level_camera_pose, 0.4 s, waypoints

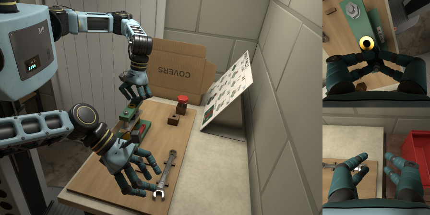R 2 451 383, 75 65 -16, -21 0 -98, 35, tips 19 -25 131, 19 26 131, -19 26 131, -19 -25 131. L -75 453 761, -10 98 -15, -81 1 59, 5, tips 19 11 106, 19 -10 106, -19 -14 108, -19 15 108. Base. Camera 1443, 4 52 85, 100 -7 0
R501613346575565484479500402035t500500500i500500500m500500500r500500500 L481613440490598485419501559005t500500500i500500500m500500500r500500500 B500500500

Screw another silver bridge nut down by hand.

Rt500499500i500501500m500501500 L481613440491598485417500555019t500508502i500491503m500495500r500504500
